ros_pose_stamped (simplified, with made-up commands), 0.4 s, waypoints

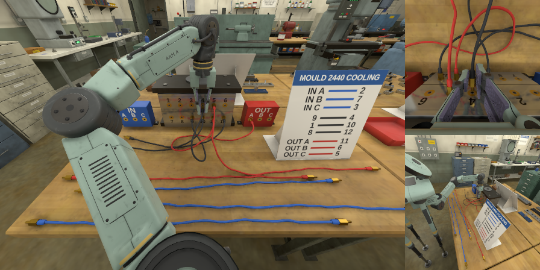R 697 -139 129, 0 0 -100, 25 97 0, 14. Base. Head -14 41. Camera 238 -21 405, 73 -19 -66, -25 -97 0
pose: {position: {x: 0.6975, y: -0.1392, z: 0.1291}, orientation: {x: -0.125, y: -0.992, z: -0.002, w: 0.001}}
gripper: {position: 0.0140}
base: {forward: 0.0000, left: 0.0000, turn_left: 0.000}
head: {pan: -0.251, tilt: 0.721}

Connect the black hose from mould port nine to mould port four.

pose: {position: {x: 0.7131, y: -0.1423, z: 0.1287}, orientation: {x: -0.122, y: -0.992, z: 0.002, w: 0.001}}
gripper: {position: 0.0004}
base: {forward: -0.0003, left: 0.0003, turn_left: 0.000}
head: {pan: -0.252, tilt: 0.718}
